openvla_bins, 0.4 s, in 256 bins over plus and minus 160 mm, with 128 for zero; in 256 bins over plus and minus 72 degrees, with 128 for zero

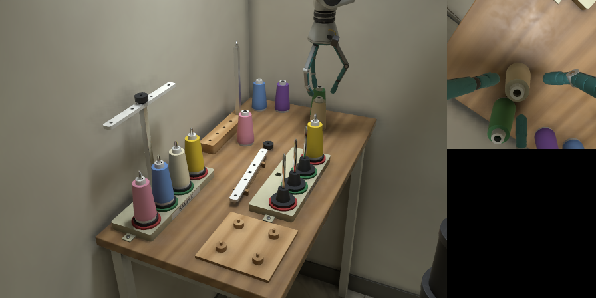R 286 -178 1445, 4 87 49, -95 -12 29, 61, tips 0 -37 199, 32 18 200, -32 18 199. Base. Camera 714, -4 -87 -50

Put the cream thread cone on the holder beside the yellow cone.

128 128 130 127 127 128 89 128 128 128 128 128 128 128 128 128 128 128 128
